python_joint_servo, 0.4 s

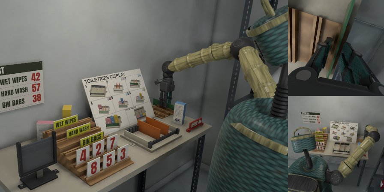R joints 127 35 19 71 139 64 0, 880 -502 45, 0 0 -100, 7 -100 0, 30. Torso joints 537. Base. Camera -192 776 659, 66 -67 -33, -69 -72 7
arm.servo_j([2.213, 0.611, 0.337, 1.236, 2.418, 1.109, 0.007])
arm.gripper.move(0.030)
torso.move(0.537)
base.move(0.000, 0.000, 0.000)

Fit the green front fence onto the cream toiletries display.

arm.servo_j([2.213, 0.612, 0.337, 1.238, 2.418, 1.108, 0.008])
arm.gripper.move(0.000)
